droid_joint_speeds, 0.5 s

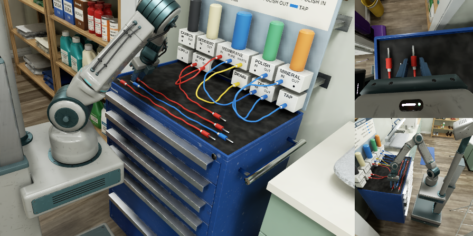R joints 32 38 69 120 -13 33 -58, 438 262 15, -6 50 -86, 99 11 0, 29. Torso joints 508. Base. Camera -207 -839 588, 54 67 -51, 81 -58 8

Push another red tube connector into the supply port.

[0.02, -0.01, 0.03, 0.00, 0.01, 0.01, 0.00, 1.00, 0.000, 0.000, 0.000, 0.000]
